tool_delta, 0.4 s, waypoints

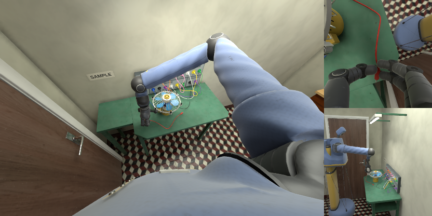R -116 740 431, 0 100 0, -17 0 -99, 0, tips 0 -13 158, 15 6 160, -15 13 161. Base. Head -12 53. Camera 854, 0 80 60, 100 0 0

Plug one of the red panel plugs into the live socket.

R387460475500499524499t500509495i500494496m500489495 B500500500
